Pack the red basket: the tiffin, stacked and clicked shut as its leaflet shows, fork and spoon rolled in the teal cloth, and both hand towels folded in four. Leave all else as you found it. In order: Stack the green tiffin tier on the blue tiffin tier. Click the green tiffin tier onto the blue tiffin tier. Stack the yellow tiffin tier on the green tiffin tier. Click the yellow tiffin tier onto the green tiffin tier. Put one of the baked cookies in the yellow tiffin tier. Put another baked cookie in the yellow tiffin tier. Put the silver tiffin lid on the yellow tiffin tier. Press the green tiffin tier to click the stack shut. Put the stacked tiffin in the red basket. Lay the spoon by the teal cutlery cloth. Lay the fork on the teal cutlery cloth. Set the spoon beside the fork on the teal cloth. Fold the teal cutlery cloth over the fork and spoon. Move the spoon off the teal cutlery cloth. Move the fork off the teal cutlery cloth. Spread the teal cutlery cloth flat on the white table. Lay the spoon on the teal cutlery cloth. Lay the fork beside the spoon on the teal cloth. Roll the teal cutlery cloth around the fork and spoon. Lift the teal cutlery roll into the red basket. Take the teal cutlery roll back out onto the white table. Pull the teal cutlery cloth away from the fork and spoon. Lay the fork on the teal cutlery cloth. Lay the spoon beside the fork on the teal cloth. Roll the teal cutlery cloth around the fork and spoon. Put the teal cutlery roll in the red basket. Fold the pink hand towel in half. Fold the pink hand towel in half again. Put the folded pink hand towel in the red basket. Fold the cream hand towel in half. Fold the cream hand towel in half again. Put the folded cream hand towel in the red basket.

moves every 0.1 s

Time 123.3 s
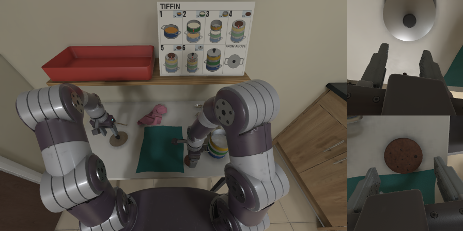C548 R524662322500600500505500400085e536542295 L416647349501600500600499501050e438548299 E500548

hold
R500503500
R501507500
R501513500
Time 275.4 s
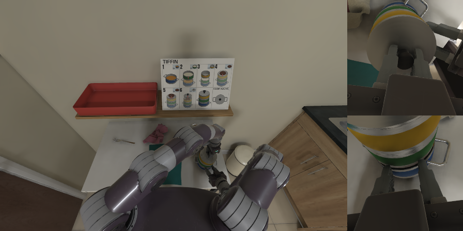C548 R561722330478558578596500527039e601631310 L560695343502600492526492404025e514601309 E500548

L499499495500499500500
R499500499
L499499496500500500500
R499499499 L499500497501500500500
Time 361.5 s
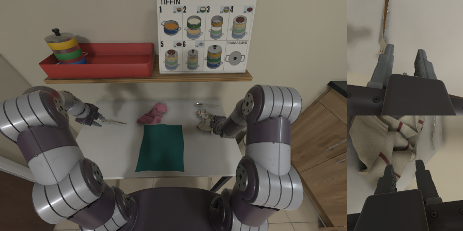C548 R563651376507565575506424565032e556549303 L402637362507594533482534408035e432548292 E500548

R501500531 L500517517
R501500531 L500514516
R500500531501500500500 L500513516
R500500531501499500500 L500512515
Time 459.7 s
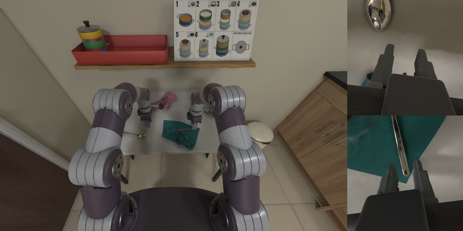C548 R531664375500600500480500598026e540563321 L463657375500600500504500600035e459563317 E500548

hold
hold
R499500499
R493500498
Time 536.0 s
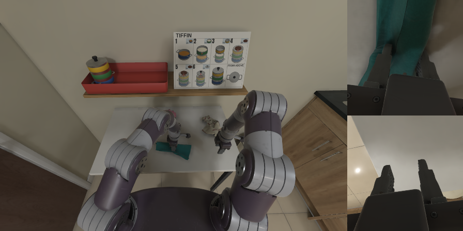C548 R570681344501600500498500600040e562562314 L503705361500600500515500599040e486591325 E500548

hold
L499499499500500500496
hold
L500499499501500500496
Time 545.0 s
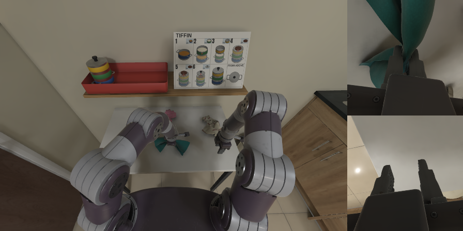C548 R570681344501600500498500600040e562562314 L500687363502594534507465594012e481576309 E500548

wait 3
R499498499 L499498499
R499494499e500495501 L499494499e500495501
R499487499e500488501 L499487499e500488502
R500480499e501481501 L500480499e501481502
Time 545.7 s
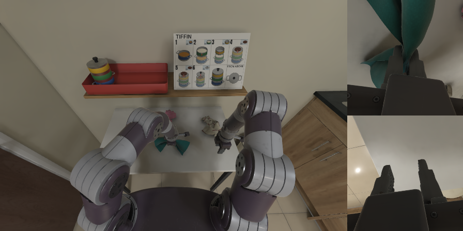C548 R570681344501600500498500600040e562562313 L500687363502594534507465594012e481576309 E500548

R500474499e500476499 L499475499e500476501
R499469499e499473498 L499470499e499472500
R499471499e499474499 L499471499e499473500
R499475499e500476500 L499474499e500475500
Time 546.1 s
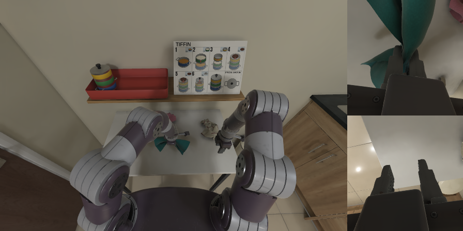C548 R570680344501600500498500600040e562559313 L500686363502594535507465594012e480573309 E500548

R499477499e500478501 L499476499e500477501
R499477499e500478501 L500477499e500478501
R500476499e500478501 L500476499e500478501
R500477499e501478501 L499477499e500478501
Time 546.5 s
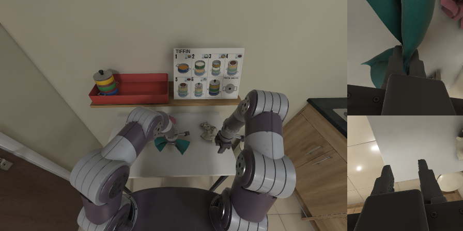C548 R570680344501600500498500600040e562561313 L500686363502594534507466594012e481575309 E500548

R499478499e501479502 L499478499e500479501
R499484499e501483504 L499484499e501484502
R499491499 L499491499e502492502
Le501498501
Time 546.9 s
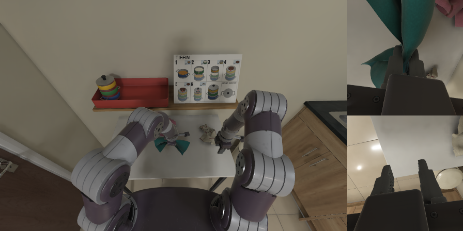C548 R570681345501600500498500600040e563562314 L500687364502594534507465594012e481576309 E500548

hold
hold
hold
hold
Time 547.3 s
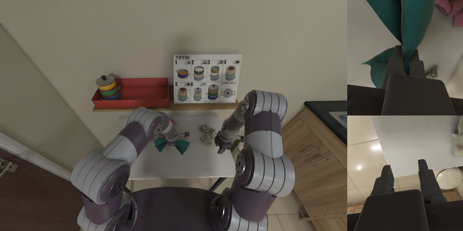C548 R570681344501600500498500600040e563562314 L500687363502594534507465594012e481576309 E500548

hold
hold
B506500500
B519500500
B532501500
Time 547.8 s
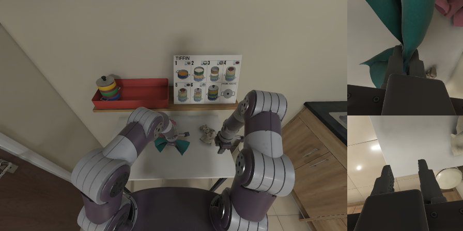C548 R570681345501600500498500600040e562562317 L500687364502594535507465593012e481576313 E500548

B539501500
B536501500
B524500500
hold
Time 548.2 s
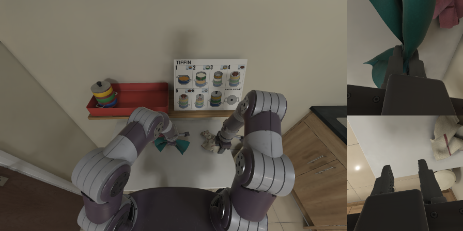C548 R570682343501600499498501600040e563562312 L500688362502594534506466594012e481576308 E500548

hold
hold
hold
hold
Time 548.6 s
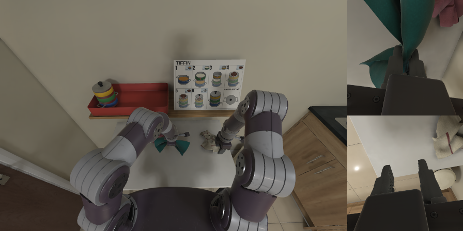C548 R570681345500600501498499600040e562562316 L500686364502594535507465593012e481576311 E500548

hold
hold
hold
hold
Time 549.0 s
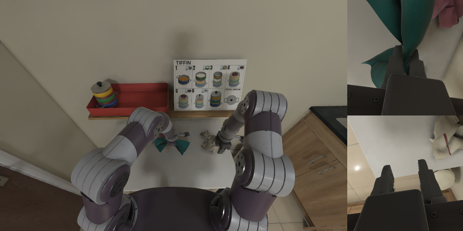C548 R570681344501600500498500600040e562562313 L500687363502594534507466594012e481576309 E500548

hold
hold
hold
hold
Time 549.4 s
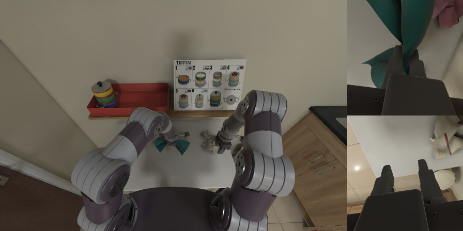C548 R570681344501600500498500600040e562562314 L500687363502594534507466594012e481576309 E500548

hold
hold
hold
hold
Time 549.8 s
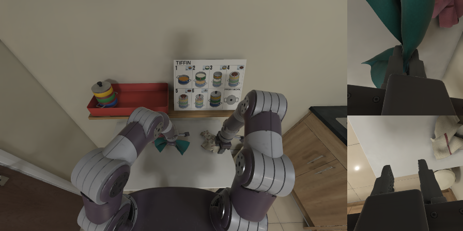C548 R570681344501600500498500600040e562562314 L500687363502594534507465594012e481576309 E500548

L496492497
L491484495501500500500
L486474493
L483468491501499500500
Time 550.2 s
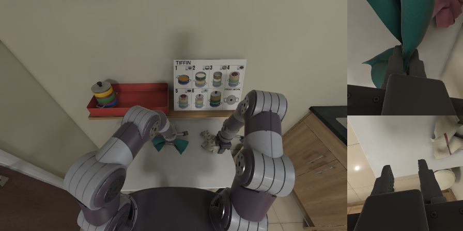C548 R570681344500600500498500600040e562562314 L496682362502593535507464593012e478571306 E500548

L482465491501499500500
L481465493501499500500
L480465495501499500500
L480465497502499500500
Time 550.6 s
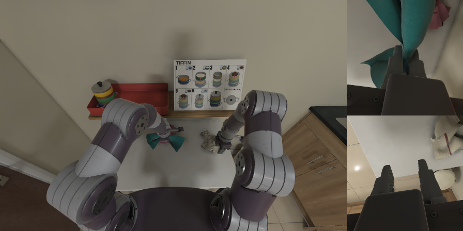C548 R570681345500600500498500600040e563562314 L489667359503593537505463593012e472558300 E500548

L480466498502499500500
L480465498502499500500
L479464499503499500500
L478464500503499501500
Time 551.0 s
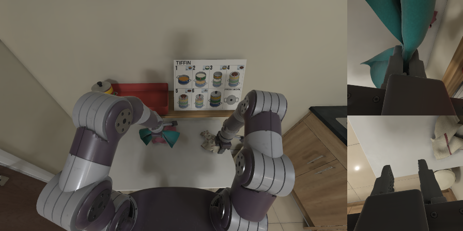C548 R570681344500600500498500600040e563562314 L481653358503591541504459591012e466548292 E500548

L478465500503499501500
L478465500503499500500
L478465500503499500500
L479465500503499500500
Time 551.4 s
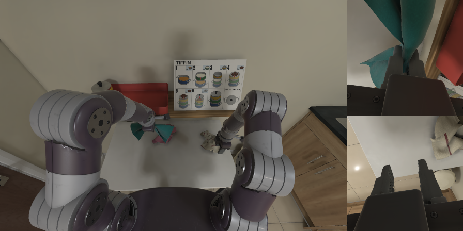C548 R570681345501600500498500600040e563562314 L472639358502589545503455589012e460540284 E500548

L479466500503498500500
L479465501504498500500
L478464505505499500500
L478463508506499501500
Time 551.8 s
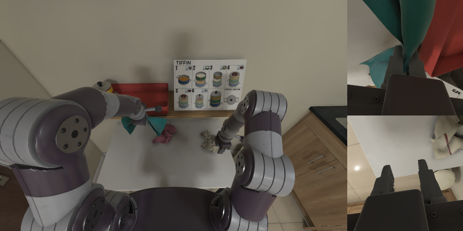C548 R570681345501600500498500600040e563562314 L463624359502587550501450587012e457536274 E500548

L478463512507498501500
L479464515507498500500
L482468518507498500500
L487474520507498500500
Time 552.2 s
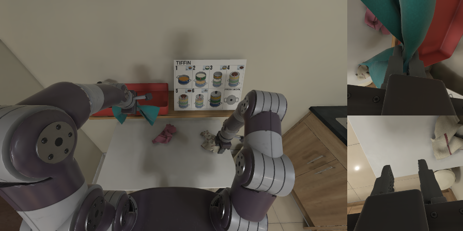C548 R570681345501600500498500600040e563562314 L456611364500582557500443582012e455534270 E500548

L492481522507499500500
L497486526507499500500
L499491532506500501500
L500493538506500500500
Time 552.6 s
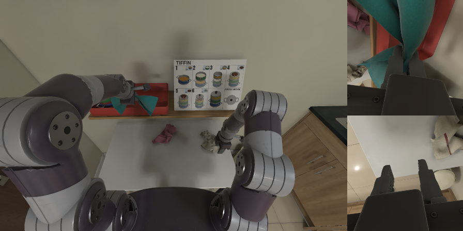C548 R570681345501600500498500600040e563562314 L453604375499577564498436577012e455535276 E500548

L500496539507500500500
L500498537507500500500
L500498535507500500500
L500499534507500500500
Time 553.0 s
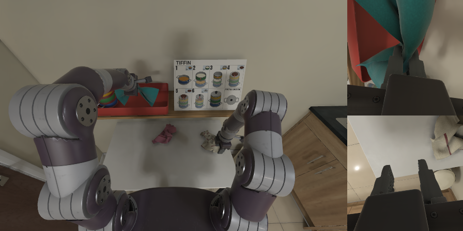C548 R570681344501600500498500600040e563562314 L453603393499571570499430571012e454539288 E500548

L500500532507500500500
L500502532506500500500
L500503531506500500500
L500505530506500500500
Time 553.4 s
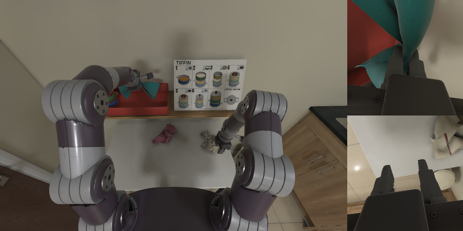C548 R570681344501600500498500600040e563562314 L452604407499565576499424565012e454544298 E500548

L500507527506500500500
L500509525506500500500
L501510524505500500500
L501511523505500500500
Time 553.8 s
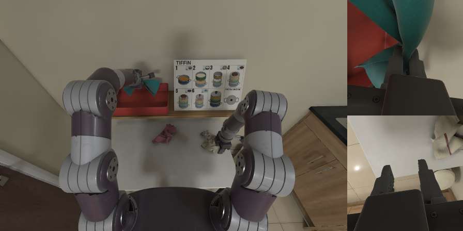C548 R570681344501600500498500600040e563562313 L452607417498560580499420560012e454550307 E500548

L500512522505500500500
L500513519505500500500
L500513516504500500500
L500514513504501500500
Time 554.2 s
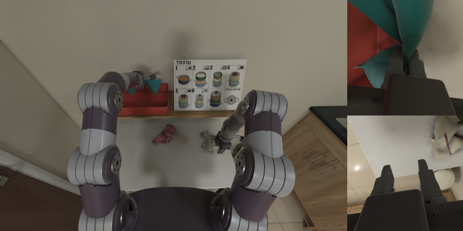C548 R570681344501600500498500600040e563562313 L452613427498556583499417556012e454557315 E500548

L500514510
L500514508503500500500
L500510505
L500508502502500500500
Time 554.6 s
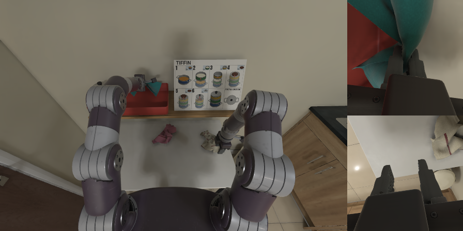C548 R570681344501600500498500600040e563562313 L452620432498552585499415552012e454562319 E500548

L500503500
L500501498
hold
hold
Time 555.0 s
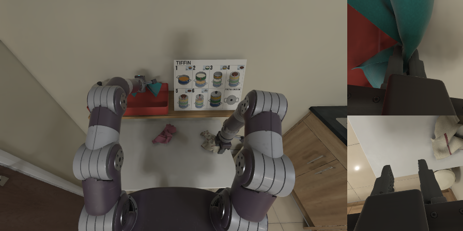C548 R570681344501600500498500600040e563562313 L452621432498551586499414551012e454563320 E500548

hold
hold
hold
hold
